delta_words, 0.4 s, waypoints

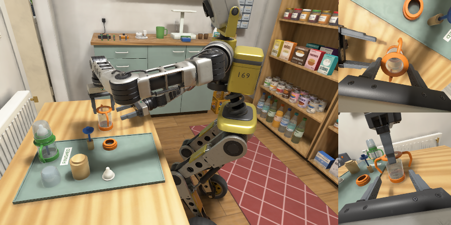R -203 492 851, -88 18 -44, -44 0 90, 75. L -271 455 818, 0 100 0, -88 0 -48, 69. Base. Camera 1279, 3 49 87, 100 -6 0

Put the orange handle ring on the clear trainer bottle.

L down 13 close 14 B500500500
